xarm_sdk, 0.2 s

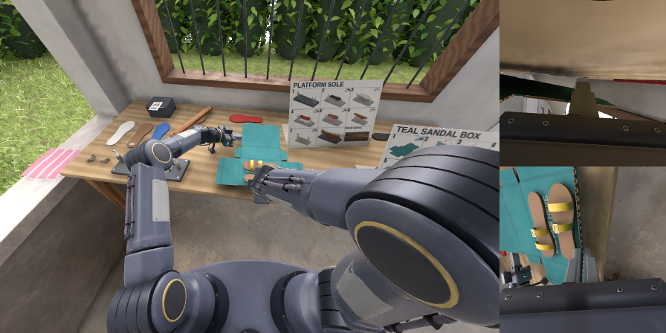R 404 -34 84, 51 5 -86, -86 5 -51, 2. L 739 34 27, 40 -82 -41, 90 44 0, 0. Base. Head 0 51. Camera 49 0 634, 63 0 -77, 0 -100 0
right.set_servo_cartesian([403.6, -34.3, 84.0, -149.5, 4.0, -91.0])
right.set_gripper_position(18)
left.set_servo_cartesian([739.4, 34.1, 27.3, -180.0, 65.7, 115.8])
left.set_gripper_position(0)
base.move(0.0, 0.0, 0.0)
head.move(-0.2, 50.6)

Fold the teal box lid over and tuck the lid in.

right.set_servo_cartesian([401.2, -26.3, 67.2, -147.6, 0.5, -89.9])
right.set_gripper_position(327)
left.set_servo_cartesian([739.4, 34.5, 27.3, -180.0, 65.7, 115.9])
left.set_gripper_position(4)
head.move(-0.4, 50.6)
